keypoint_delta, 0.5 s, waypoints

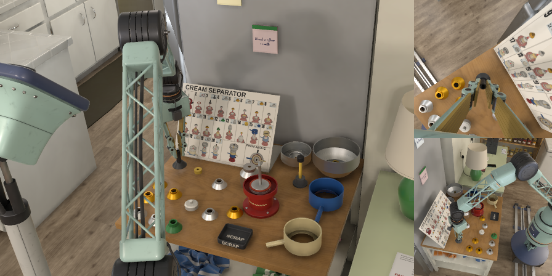R -210 1146 1710, 0 100 1, 90 -1 43, 18. Base. Camera 1992, -4 54 84, 100 8 0

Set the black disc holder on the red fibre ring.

R617372408504500500494500496 B500500500
